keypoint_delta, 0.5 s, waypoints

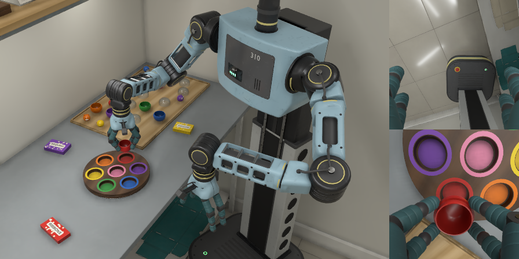R -231 967 1219, 0 100 1, -97 0 -24, 32, tips 19 -24 130, 19 24 131, -19 24 131, -19 -25 131. L 39 916 857, 0 100 0, -64 0 77, 112, tips 19 66 131, 19 -66 131, -19 -66 131, -19 66 131. Base. Camera 1051, 1 59 80, 100 -2 0

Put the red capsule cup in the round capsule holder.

R500513497485501492513501501t500504499i500493498m500493498r500507498 L500500500 B500500500
